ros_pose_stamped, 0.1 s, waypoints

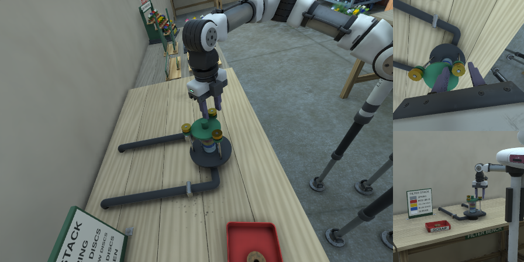R 751 93 176, 0 0 -100, -67 -74 0, 44. Base. Camera 673 526 534, 23 -68 -70, -97 -14 -19
pose: {position: {x: 0.7511, y: 0.0928, z: 0.1764}, orientation: {x: -0.932, y: 0.361, z: -0.001, w: 0.002}}
gripper: {position: 0.0442}
base: {forward: 0.0000, left: 0.0000, turn_left: 0.000}

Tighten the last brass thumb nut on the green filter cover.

pose: {position: {x: 0.7511, y: 0.0928, z: 0.1913}, orientation: {x: -0.933, y: 0.361, z: -0.001, w: 0.002}}
base: {forward: -0.0001, left: 0.0000, turn_left: 0.000}
